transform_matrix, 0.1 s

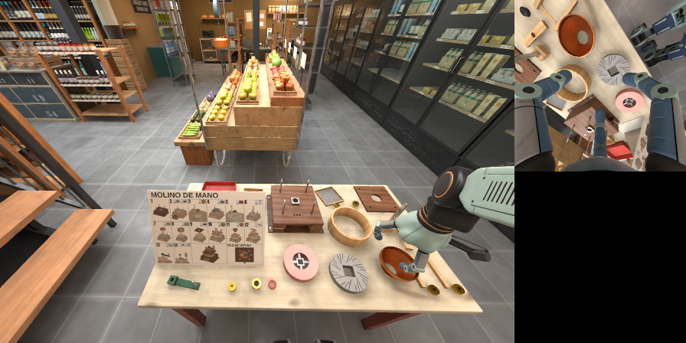R 274 -176 253, 9 -11 -99, -31 94 -14, 81, tips 0 -54 147, 39 23 147, -39 23 147. Base. Head 0 41. Camera 59 210 717, 75 0 -66, 0 -100 0
matrix: -0.945 -0.312 0.095 0.274 -0.322 0.940 -0.111 -0.176 -0.054 -0.135 -0.989 0.253; gripper: 0.081; thumb: 0.000 -0.054 0.147; index: 0.039 0.023 0.147; middle: -0.039 0.023 0.147
base: 0.000 0.000 0.000
head: -0.001 0.722

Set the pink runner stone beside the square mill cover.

matrix: -0.913 -0.390 0.122 0.283 -0.404 0.906 -0.127 -0.130 -0.061 -0.165 -0.984 0.227; gripper: 0.072; thumb: 0.000 -0.045 0.147; index: 0.036 0.021 0.147; middle: -0.036 0.021 0.147
